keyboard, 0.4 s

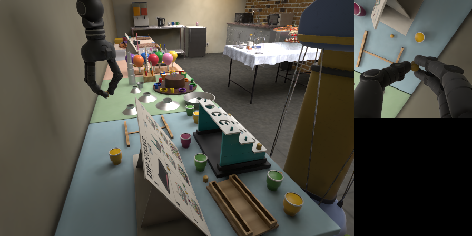R -264 253 694, 0 100 -1, -78 -1 -63, 5, tips 0 -14 176, 15 12 178, -15 13 178. Base. Camera 543, -1 47 88, 100 3 0

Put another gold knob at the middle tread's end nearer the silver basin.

> d86 r13 w28 q14 x5
